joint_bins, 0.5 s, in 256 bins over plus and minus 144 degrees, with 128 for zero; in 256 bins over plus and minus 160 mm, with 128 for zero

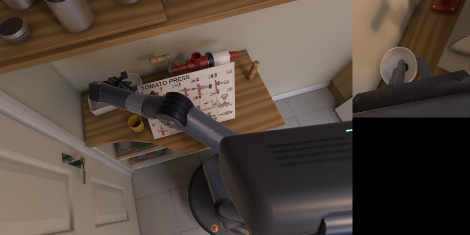R joints -52 66 33 -42 88 -71, 568 404 153, 48 -48 -74, -77 -63 -10, 30. Torso joints 570. Base. Camera -21 281 974, 41 -4 -91, -25 -97 -7

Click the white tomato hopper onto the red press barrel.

128 129 129 130 126 124 69 128 128 128 128
